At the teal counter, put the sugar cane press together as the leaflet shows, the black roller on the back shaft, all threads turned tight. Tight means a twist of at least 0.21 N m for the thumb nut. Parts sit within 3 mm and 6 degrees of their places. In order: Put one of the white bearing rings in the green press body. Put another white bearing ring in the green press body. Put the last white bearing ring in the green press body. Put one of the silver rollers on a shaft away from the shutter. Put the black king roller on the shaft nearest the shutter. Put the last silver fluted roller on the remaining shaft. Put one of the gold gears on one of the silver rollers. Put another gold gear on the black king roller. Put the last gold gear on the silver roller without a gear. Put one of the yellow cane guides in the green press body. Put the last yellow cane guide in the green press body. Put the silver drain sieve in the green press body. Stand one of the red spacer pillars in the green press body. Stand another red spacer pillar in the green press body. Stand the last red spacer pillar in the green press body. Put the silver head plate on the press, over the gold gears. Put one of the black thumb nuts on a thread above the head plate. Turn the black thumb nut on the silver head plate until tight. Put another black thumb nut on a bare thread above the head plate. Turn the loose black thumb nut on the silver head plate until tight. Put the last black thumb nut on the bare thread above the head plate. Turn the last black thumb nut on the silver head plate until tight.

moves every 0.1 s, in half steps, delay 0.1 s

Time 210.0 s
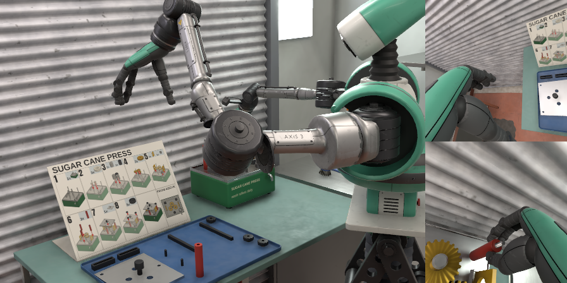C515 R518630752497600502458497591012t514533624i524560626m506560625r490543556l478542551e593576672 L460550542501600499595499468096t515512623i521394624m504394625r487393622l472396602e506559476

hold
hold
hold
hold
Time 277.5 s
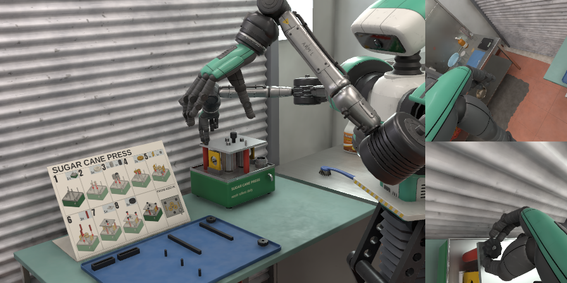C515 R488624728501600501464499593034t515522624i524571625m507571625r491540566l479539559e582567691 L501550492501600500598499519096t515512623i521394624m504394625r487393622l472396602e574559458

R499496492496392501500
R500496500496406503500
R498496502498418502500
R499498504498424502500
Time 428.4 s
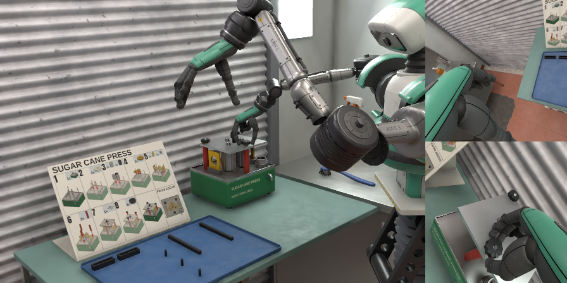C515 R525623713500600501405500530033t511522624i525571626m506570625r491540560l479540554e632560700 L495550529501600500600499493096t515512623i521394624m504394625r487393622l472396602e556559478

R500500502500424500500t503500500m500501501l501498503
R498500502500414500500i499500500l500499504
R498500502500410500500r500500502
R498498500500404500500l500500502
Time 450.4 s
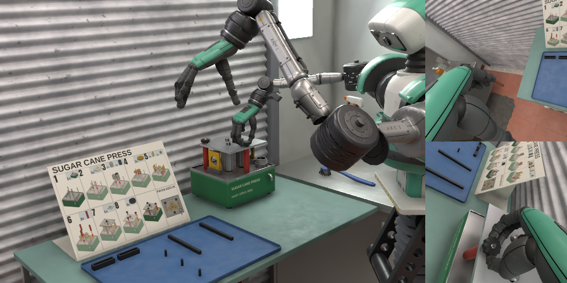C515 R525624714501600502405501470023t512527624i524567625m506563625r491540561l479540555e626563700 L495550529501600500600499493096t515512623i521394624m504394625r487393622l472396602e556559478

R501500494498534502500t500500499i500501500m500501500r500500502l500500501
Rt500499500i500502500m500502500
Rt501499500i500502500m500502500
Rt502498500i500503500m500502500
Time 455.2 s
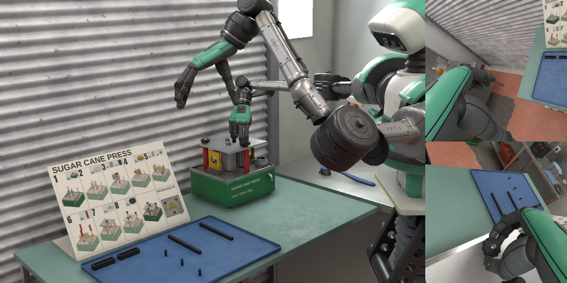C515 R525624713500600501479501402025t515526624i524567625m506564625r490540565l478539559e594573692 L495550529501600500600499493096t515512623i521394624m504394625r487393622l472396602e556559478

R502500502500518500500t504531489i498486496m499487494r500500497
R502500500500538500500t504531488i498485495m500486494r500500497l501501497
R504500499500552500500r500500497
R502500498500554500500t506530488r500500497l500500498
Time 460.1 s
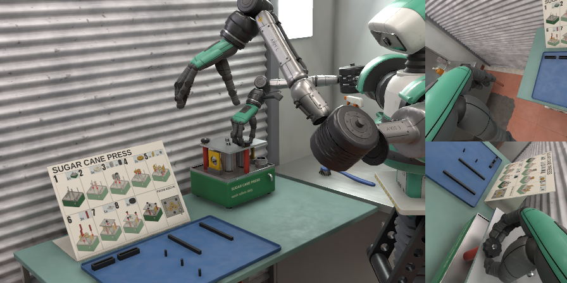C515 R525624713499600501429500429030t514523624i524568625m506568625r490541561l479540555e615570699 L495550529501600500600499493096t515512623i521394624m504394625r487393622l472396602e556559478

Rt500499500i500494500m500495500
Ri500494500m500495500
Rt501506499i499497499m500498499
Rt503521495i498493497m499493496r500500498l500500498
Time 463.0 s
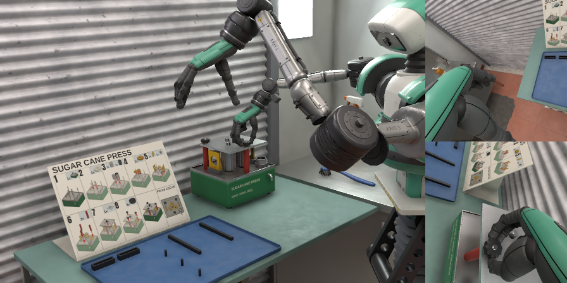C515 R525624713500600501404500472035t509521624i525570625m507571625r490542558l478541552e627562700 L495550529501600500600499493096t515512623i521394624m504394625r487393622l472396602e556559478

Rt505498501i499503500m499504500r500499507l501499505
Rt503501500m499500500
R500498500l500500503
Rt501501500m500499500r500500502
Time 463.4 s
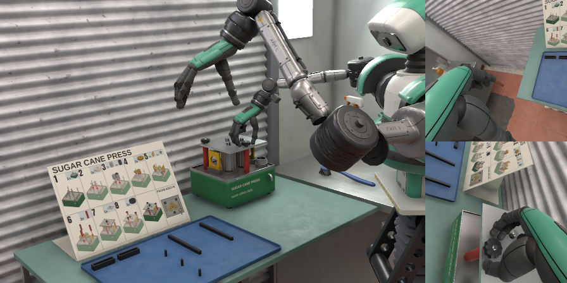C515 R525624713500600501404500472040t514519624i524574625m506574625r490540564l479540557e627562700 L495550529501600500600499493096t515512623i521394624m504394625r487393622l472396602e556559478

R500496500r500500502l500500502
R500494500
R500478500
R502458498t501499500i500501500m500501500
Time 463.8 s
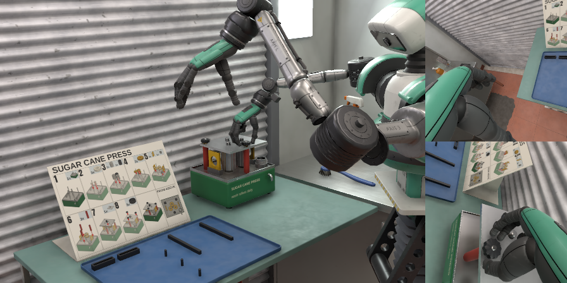C515 R525622713500600501404500472039t514520624i524574625m506574625r490540566l478540559e627562700 L495550529501600500600499493096t515512623i521394624m504394625r487393622l472396602e556559478

R505430493
R512412486t500497500i500503500m500503500
R527410467t500496500i500505500m500504500e534476498
R540418448t500498500i500503500m500502500e548472494
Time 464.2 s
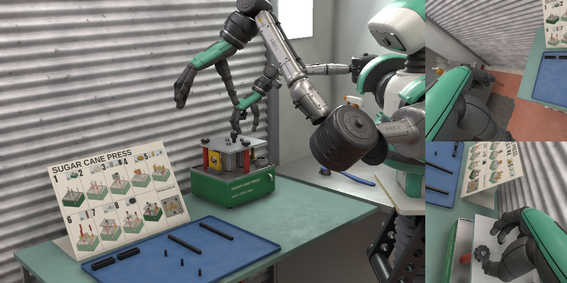C515 R527607710500600501404500472044t515517624i524576625m506577625r490540566l478540559e631558700 L494550529501600500600499493096t515512623i521394624m504394625r487393622l472396602e556559478

R544426439t500494500i500506500m500506500e551470491
R543436444t500498500i500502500m500502500e545474490
R533448456t500494500i499506500m500506500e535482492
R523464469e523488494
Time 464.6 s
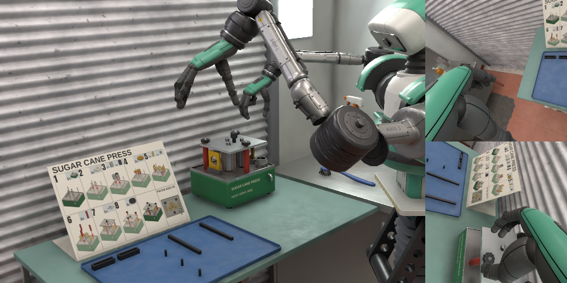C515 R536593699500600501404500472053t515513624i524581625m506581625r490540566l478540559e641553698 L495550529501600500600499493096t515512623i521394624m504394625r487393622l472396602e556559478

R511482484t500496500e510498498
Ri500501500e504500499
hold
hold
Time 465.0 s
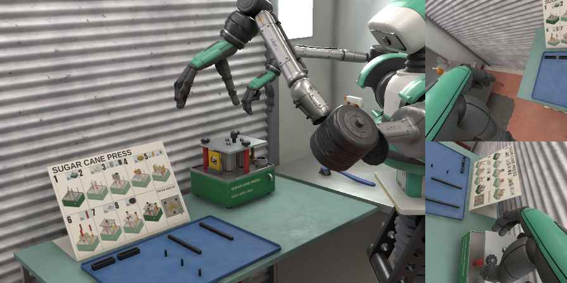C515 R537591697500600501404500472060t515509624i523584625m506584625r490540566l478540559e642552698 L495550529501600500600499493096t515512623i521394624m504394625r487393622l472396602e556559478

hold
R496504503502492500500t500501500i500499500m500499500
R494510509502484500500t500503500i500497500m500497500
R487518517500476500500t500506500r500500499
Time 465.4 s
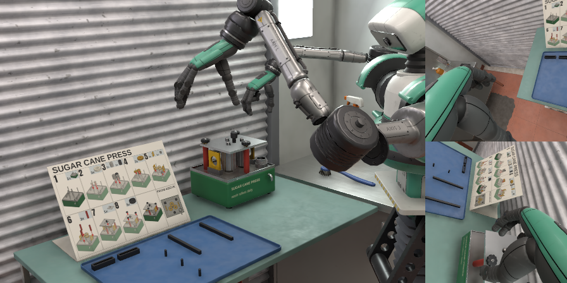C515 R537592698500600501406501467058t515510624i523583625m506583625r490540566l478540559e641553698 L495550529501600500600499493096t515512623i521394624m504394625r487393622l472396602e556559478

R483524521498468500500t500502500r500499500
R482526524500464500500t500504500i500498500m500498500
R482526526500462500500t501512499i500493500m500493499r500500498l501500498
R482526526500462500500t500503500i500496500m500496500r500501500l501499500
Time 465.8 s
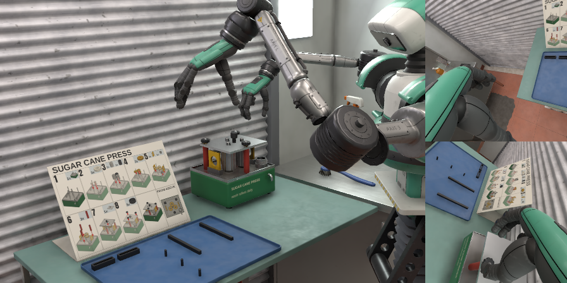C515 R533597702500600501416500446048t515516624i523580625m506580625r490540566l479540559e632558700 L495550529501600500600499493096t515512623i521394624m504394625r487393622l472396602e556559478

R480528526500462500500t500508499i500495500m500495499r500501499l500500499
R480528526502464500500t499498500i500498500m500499500r500500501l500500502
R480528526502464500500t500504500i500497500m500498500l500500501
R482528524502462500500t501512498i500493499m500494499r500500498l500500499
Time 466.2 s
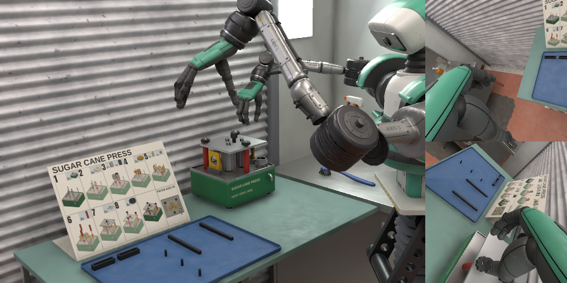C515 R529603708500600501433501426040t515521624i523575625m506575625r490540566l479539559e620564700 L495550529501600500600499493096t515512623i521394624m504394625r487393622l472396602e556559478

R483528521500462500500t500502500i500497500m500496500r500500501l501500500
R485528519500464500500t500504500i500497500r499500500
R489530516502468500500t499494501i500501500m500500501r500500501l500500501
R490542512502480500500
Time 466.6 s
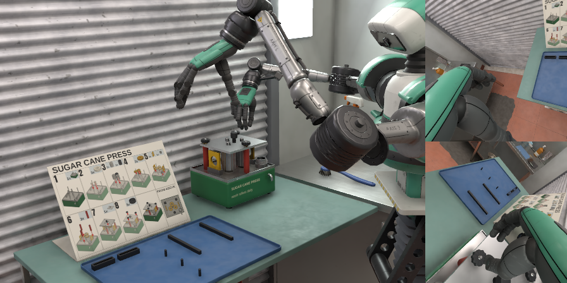C515 R526608711500600500451500413030t515526624i523571625m506571625r490540566l479539559e610568698 L495550529501600500600499493096t515512623i521394624m504394625r487393622l472396602e556559478

R494554509i500501500
R497556507
R499548504500500500500
R500540500
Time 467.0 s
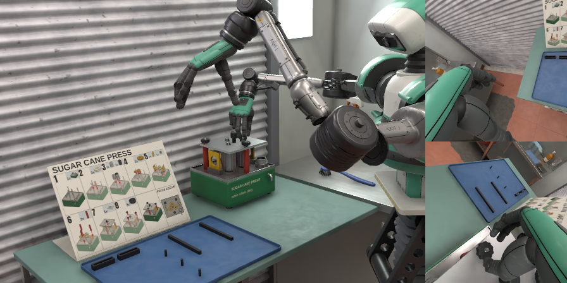C515 R525618713500600501457501410034t515522624i523572625m506571625r490540566l478539559e604572696 L495550529501600500600499493096t515512623i521394624m504394625r487393622l472396602e556559478

R500532500
R500518500
hold
hold
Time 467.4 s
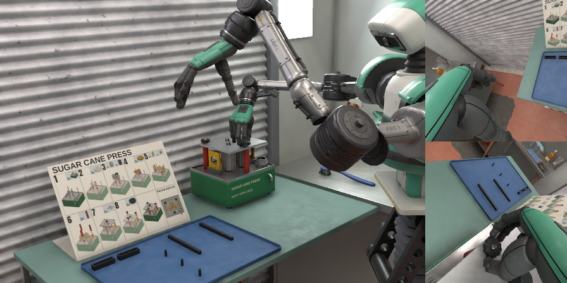C515 R525624713500600501457501410034t515522624i523572625m506571625r490540566l478539559e604574696 L495550529501600500600499493096t515512623i521394624m504394625r487393622l472396602e556559478

hold
Rt500505500i500496500m500495500
R500500500
Ri500496500m500495500
Rt500499500i500496500m500495500
Ri500496500m500499500
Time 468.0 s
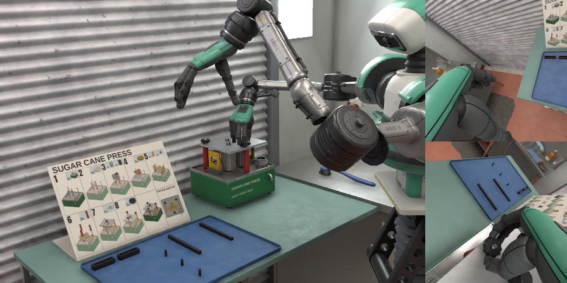C515 R525624713500600501457501410028t515525624i523568625m506567625r490540566l478539559e604574696 L495550529501600500600499493096t515512623i521394624m504394625r487393622l472396602e556559478

R500500500t501506499i500499500m500498499
Rt502521495i499494498m500493497r500500498l500500498
R500500502t503531489i498489496m499487494r500500497l501500497
R500500500500506500500t503529490i498487496
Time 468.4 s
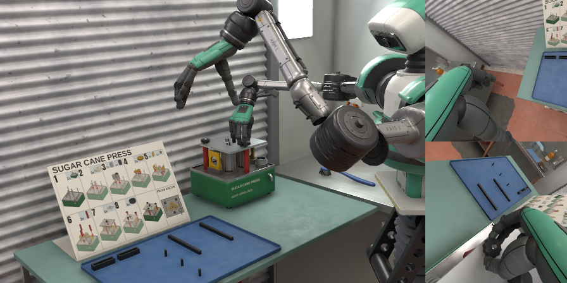C515 R525624713500600501457501410025t515526624i524567625m506566625r490540565l478539558e604574696 L495550529501600500600499493096t515512623i521394624m504394625r487393622l472396602e556559478

R500498498500516500500t504529490i498486496m499485494r500500497l501501497
R500498498500524500500i498485496r500500497
R500498498500528500500t505532488i498483495m500485494l500500498
R500498498500528500500t506532487i498484495r500500497l500500498
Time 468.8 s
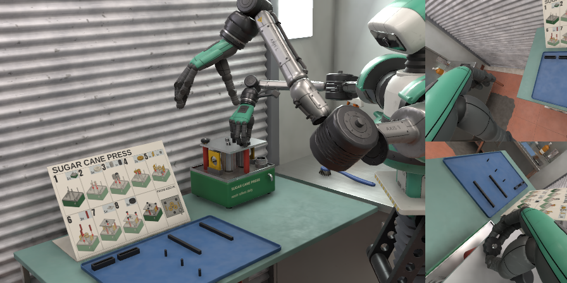C515 R525624713500600501447501415023t512527624i524566625m505564625r490540561l479540555e609573697 L495550529501600500600499493096t515512623i521394624m504394625r487393622l472396602e556559478

R500498498500528500500t508532487l500500498
R498500500500528502500r500501497l500501498
R498500500500528502500
R498498498500528500500t511532487l500501498
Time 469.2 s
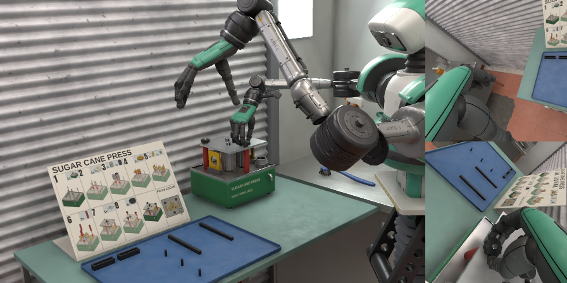C515 R525624713500600501432501427022t510528624i525565625m505564625r490541558l479540553e615570699 L495550529501600500600499493096t515512623i521394624m504394625r487393622l472396602e556559478

R498498498500528500500t512532487r499501499
R498500498500528500500
R498500498500528500500t514532487r499501499l500501499
R498498498500524500500
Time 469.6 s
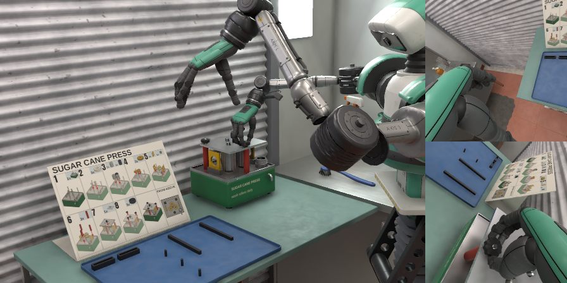C515 R525624713500600501419501441021t509528623i525565625m505564625r490542557l478541551e620567700 L495550529501600500600499493096t515512623i521394624m504394625r487393622l472396602e556559478

hold
Rt515533487r500501499
hold
R498500498
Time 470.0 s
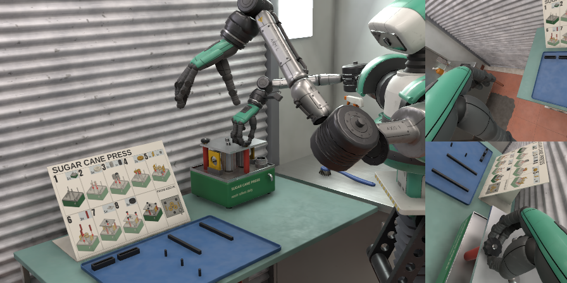C515 R525624713500600501415501447022t511527624i525565625m505564625r490542556l478542550e621566700 L495550529501600500600499493096t515512623i521394624m504394625r487393622l472396602e556559478

R498500498500502500500
R498500500500510500500
R498500500500518500500t513534486i496485494
R498500500500524500500
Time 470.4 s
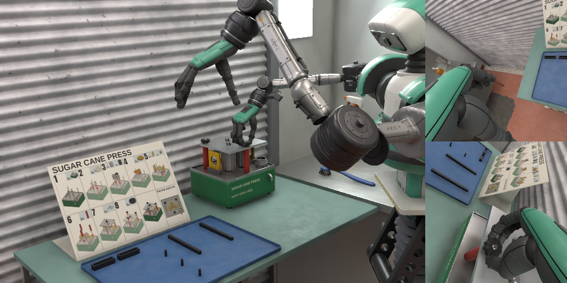C515 R525624713500600501413501451022t513527624i525565625m505564625r490543556l478542550e623565700 L495550529501600500600499493096t515512623i521394624m504394625r487393622l472396602e556559478

R498500500500526500500
R498500500500526502500
R496500501500524502500
R496500503500516500500
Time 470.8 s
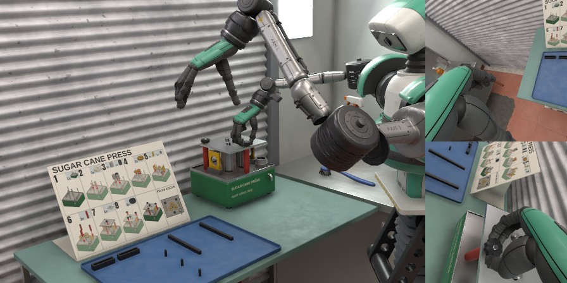C515 R525624713500600501406500465023t513527624i523564624m505565625r490543556l478542550e626563700 L495550529501600500600499493096t515512623i521394624m504394625r487393622l472396602e556559478

R496500503
hold
hold
R496498503t508518495i499493498m500492497
Rt499500500i500499500m500499500
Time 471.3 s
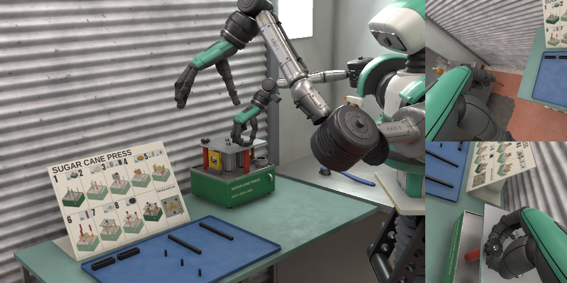C515 R525624713500600501405500469023t512527624i523564624m505565625r490543556l478542550e626562700 L495550529501600500600499493096t515512623i521394624m504394625r487393622l472396602e556559478

R496496503t500499500i500501500m500501500
R496492503t500499500i499502500m500502500
R498478502t501500500i499503500m500503500
R502456500t501501500i500501500m500501500
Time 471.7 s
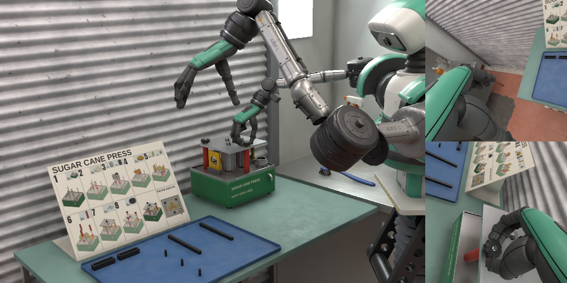C515 R525623713500600501405500469028t511523625i524566625m505566625r490543556l478542550e626562700 L495550529501600500600499493096t515512623i521394624m504394625r487393622l472396602e556559478

R507430495t501495499i500506500m500506500r500499502l500499501
R514414485t502497500i500504501m500503500r500499504l500499503
R527410467t503493500i500510501m501508500r500498507l501498506
R538418449t502498500i500505500m501503500l501499504e548466494
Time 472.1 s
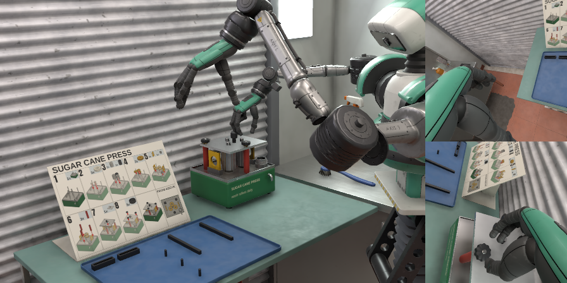C515 R526609711500600501405500470036t513520624i523571625m505571625r490541558l478541552e631557700 L495550529501600500600499493096t515512623i521394624m504394625r487393622l472396602e556559478

R544426441t502494500i500509500m501508500l501498504e553468491
R543434444t501499500i500503500m500502500r500500502l501498503e545472490
R535448455t501494500i500507500m500507500r500500502e537482491
R525466467500500498500t500493500i500506500m500507500r500500502l500500502e523488494
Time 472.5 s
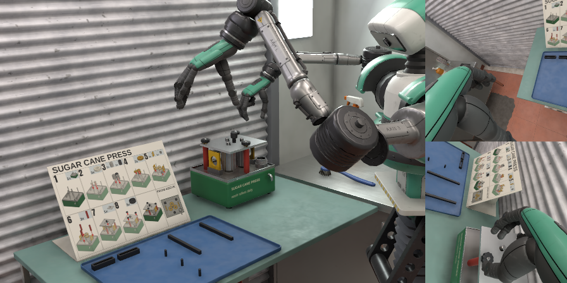C515 R535594700500600501405500470048t515516624i523579626m506578625r490540563l479538558e640552698 L495550529501600500600499493096t515512623i521394624m504394625r487393622l472396602e556559478

R511484484i500504500m500506500r500500502
hold
hold
hold
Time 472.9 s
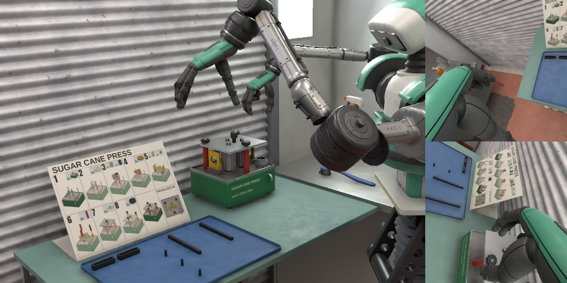C515 R537591697500600501405501470060t515509624i523584625m506584625r490540566l479539559e642551698 L495550529501600500600499493096t515512623i521394624m504394625r487393622l472396602e556559478

hold
hold
hold
hold
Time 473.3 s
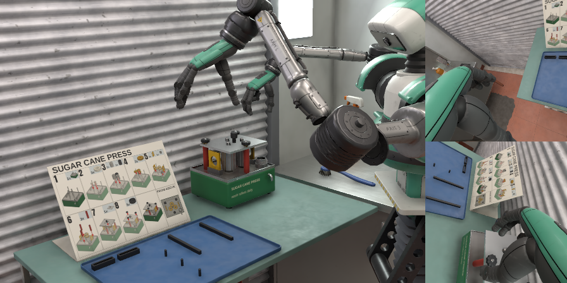C515 R537591697500600501405501470060t515509624i523584625m506584625r490540566l479539559e642551698 L495550529501600500600499493096t515512623i521394624m504394625r487393622l472396602e556559478

hold
hold
hold
hold
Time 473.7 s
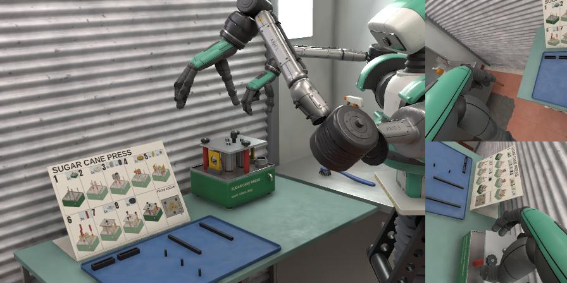C515 R537591697500600501405501470060t515509624i523584625m506584625r490540566l479539559e642551698 L495550529501600500600499493096t515512623i521394624m504394625r487393622l472396602e556559478

done
